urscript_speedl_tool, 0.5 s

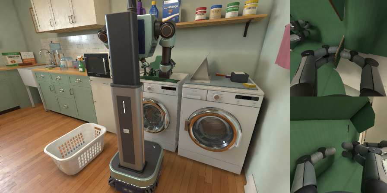R 104 316 1471, -65 64 41, -55 -77 33, 13, tips 0 -15 129, 12 15 131, -12 14 130. L 51 300 1562, 46 89 -5, -72 40 57, 1, tips 0 12 129, 12 -6 130, -12 -8 132. Base. Camera 1195, -1 35 94, 100 3 0

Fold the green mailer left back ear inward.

speedl(in_tool([0.000, 0.000, 0.000, 0.00, 0.00, 0.00]), a=5) # right
rq_move(202) # right
set_thumb([0.000, 0.000, 0.000]) # right
set_index([0.000, 0.000, 0.000]) # right
set_middle([0.000, 0.000, 0.000]) # right
speedl(in_tool([-0.013, 0.001, -0.002, -0.02, 0.08, -0.03]), a=5) # left
rq_move(255) # left
set_thumb([0.000, 0.000, 0.000]) # left
set_index([0.000, 0.000, 0.000]) # left
set_middle([0.000, 0.002, -0.001]) # left
set_base([0.000, 0.000, 0.000])
